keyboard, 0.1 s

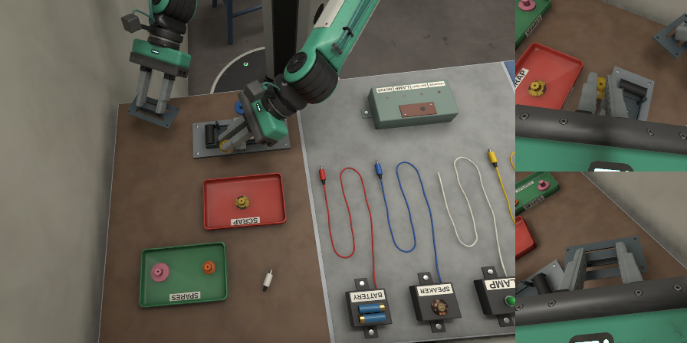R -266 597 398, -32 56 -77, -92 1 39, 39. L -100 600 308, -77 58 -27, -32 1 95, 11. Base. Camera 691, -6 93 37, 100 7 0

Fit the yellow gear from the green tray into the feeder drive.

R> x10 L> d6 f4 w16 e2 x3
